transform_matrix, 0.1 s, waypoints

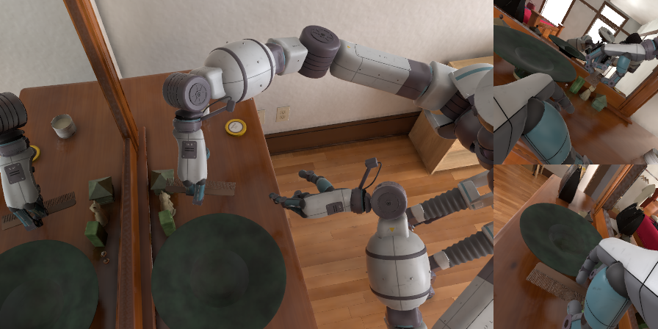R 921 -41 150, 0 0 -100, 24 97 0, 19, tips 25 30 134, 26 84 136, 8 56 79. L 687 -26 109, 45 -79 -42, -87 -50 0, 59, tips 21 -4 153, 21 -112 155, 9 -54 92. Camera 900 469 983, -11 -55 -83, -98 19 0
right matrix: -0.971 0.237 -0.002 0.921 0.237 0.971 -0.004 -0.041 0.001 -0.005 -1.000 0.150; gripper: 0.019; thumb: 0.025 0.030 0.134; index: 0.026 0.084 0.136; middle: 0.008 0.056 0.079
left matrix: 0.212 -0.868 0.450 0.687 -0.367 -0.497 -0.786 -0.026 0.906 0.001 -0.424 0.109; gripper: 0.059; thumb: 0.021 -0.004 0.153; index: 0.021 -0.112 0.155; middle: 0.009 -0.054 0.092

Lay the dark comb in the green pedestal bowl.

right matrix: -0.971 0.237 0.008 0.919 0.237 0.971 0.031 0.059 0.000 0.032 -1.000 0.146; gripper: 0.004; thumb: 0.025 0.040 0.130; index: 0.028 0.072 0.131; middle: 0.009 0.056 0.079
left matrix: 0.211 -0.868 0.450 0.688 -0.367 -0.497 -0.787 -0.025 0.906 0.001 -0.423 0.110
